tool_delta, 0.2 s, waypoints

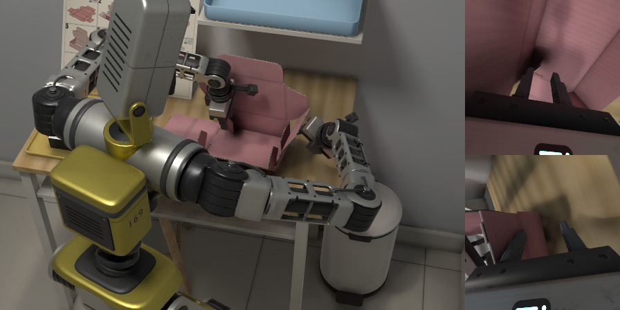R 185 1381 1433, -34 71 62, 71 62 -32, 63. L -31 1383 1521, 9 97 22, -24 24 -94, 33. Base. Camera 1457, -1 71 71, 100 1 0

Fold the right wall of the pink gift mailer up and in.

R499478521492508495501 L502507506496501501498 B500500500
